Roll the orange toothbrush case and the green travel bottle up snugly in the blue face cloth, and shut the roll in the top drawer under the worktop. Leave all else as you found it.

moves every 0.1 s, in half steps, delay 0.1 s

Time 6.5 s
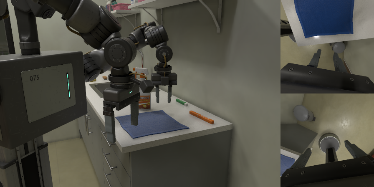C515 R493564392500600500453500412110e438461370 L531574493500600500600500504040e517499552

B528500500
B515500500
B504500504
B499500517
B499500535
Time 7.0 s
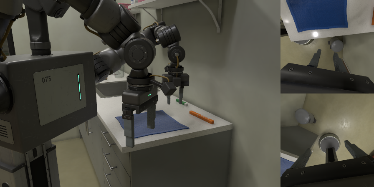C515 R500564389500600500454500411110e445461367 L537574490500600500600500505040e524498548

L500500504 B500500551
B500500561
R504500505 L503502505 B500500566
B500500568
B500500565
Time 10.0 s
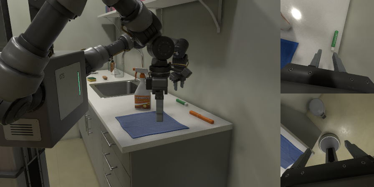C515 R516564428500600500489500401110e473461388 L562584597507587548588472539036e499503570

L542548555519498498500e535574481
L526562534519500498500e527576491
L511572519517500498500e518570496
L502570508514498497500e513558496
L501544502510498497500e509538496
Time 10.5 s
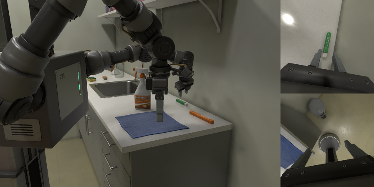C515 R516564428500600500489500401110e473461387 L570598608508579561587465535036e508521565

L500516500
hold
hold
hold
hold
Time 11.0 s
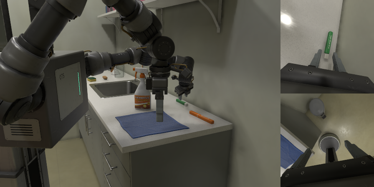C515 R516564428500600500489500401110e473461387 L570602608508577564586463535036e509526564

L503516512499502503500
L506530526500506504500e504536500
L506536530e504546503
L503534530501502502500e502540499
L502530526
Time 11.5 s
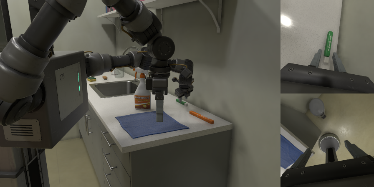C515 R516564428500600500489500401110e473461387 L571609614508577563588465532036e510534564

L502524521500502500500
L501512511
hold
L500500500
hold
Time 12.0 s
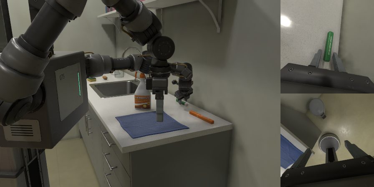C515 R516564428500600500489500401110e473461387 L572612617508577563588465532036e510537563

L500500500500500500492
hold
L500502500
L500502500500500500492
L500502500
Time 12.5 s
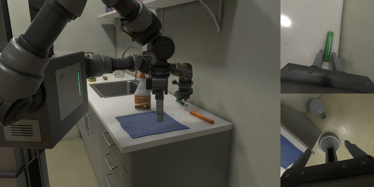C515 R516564428500600500489500401110e473461387 L572612617508577563588465532022e510537563

L499502498500500500492
hold
L500502500500500500492
hold
L500500500
L497488499
L494474496
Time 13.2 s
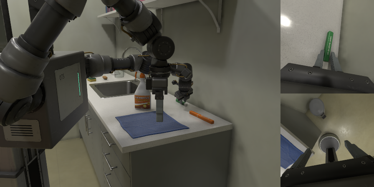C515 R516564428500600500489500401110e473461387 L572612616508577563588465532021e510537564

L487466486
L481468476
L477472467
L478478464
L486488476
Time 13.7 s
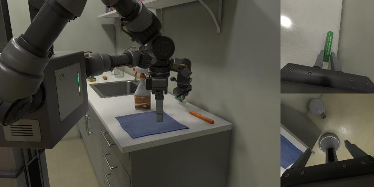C515 R516564428500600500489500401110e473461387 L567605611508577563588465531021e506529570

L495496489
hold
hold
L484498459
L470496417
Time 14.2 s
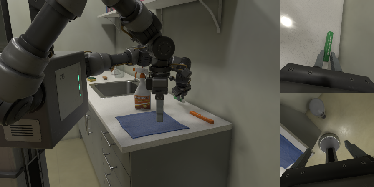C515 R516564428500600500489500401110e473461387 L566604608508577563588465532021e505528571

L467494396e510462480
L466494394e519448462
L461494397e523442451
L456496401e520448450
L449496405e519452448
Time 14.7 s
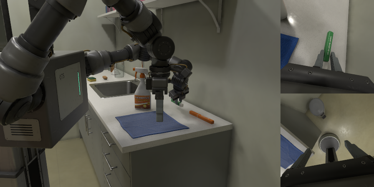C515 R516564428500600500489500401110e473461387 L558603585509577563588464531021e508519565

L444496407499498503500e518458447
L438496410e518462445
L433496413e516466446
L428498417e514464438
L426500421e514458424
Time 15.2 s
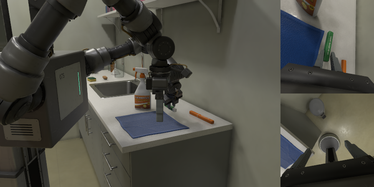C515 R516564428500600500489500401110e473461388 L543602561508577563588465532021e512508551

L421500425e512462421
L418498427e512474425
L416500428e511476417
L417500429e510482411
L416500428e510494411
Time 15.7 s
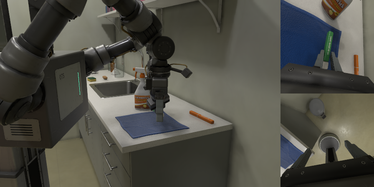C515 R516564428500600500489500401110e473461388 L521602540508577563588465531021e515499527

L419504430e510506420
L435522445e512526425
L452540461
L474544479500498500500
L489538492
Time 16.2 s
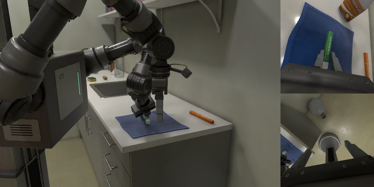C515 R516563428500600500489500401110e473461388 L504608526508577563588465532021e519506509

L499522498
L500508500
hold
hold
L500498500500500500517
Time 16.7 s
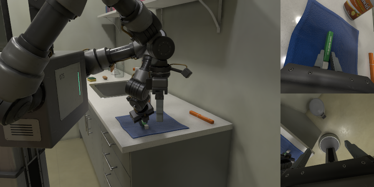C515 R516564428500600500489500401110e473461387 L503611526508577563588465532021e520509509

hold
L500496500
L501490502498500501500
L516470510494500501500
L536454525489500501500
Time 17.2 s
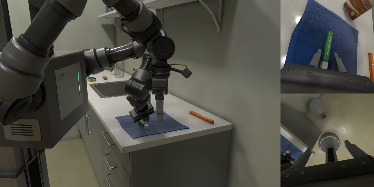C515 R516564428500600500489500401110e473461387 L504610526507578563588465532038e519505512

L562466541483500502500
L582488554479500502500
L593502559476500501500e464486636
L596504560474502502500e459504636
L595502558474502502500e458520629
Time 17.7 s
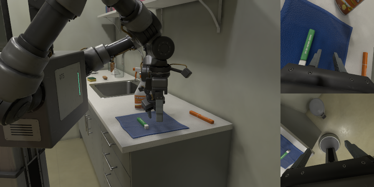C515 R516564428500600500489500401110e473461387 L520604536506586550588472538038e512498538

L594502556474500502500e462538614
L595502558474500502500e468542589
L595504558474502502500e477546567
L594504556474502502500e488544544
L594502556474500502500e501546524
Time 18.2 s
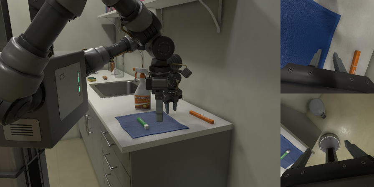C515 R516563428500600500489500401110e473461387 L548605552503597526589486542038e504508567

L593500555476500501500e514546502
L591502554477500502500
L578504546479502503500
L565502537483502502500
L554502529486500503500
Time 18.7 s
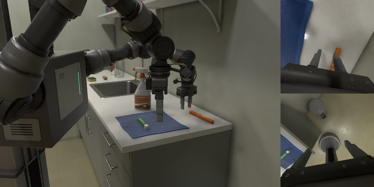C515 R516564428500600500489500401110e473461387 L568605565500600507590497544038e509517562

L535500516491500500500
L517498503
hold
hold
L504522498502498499526
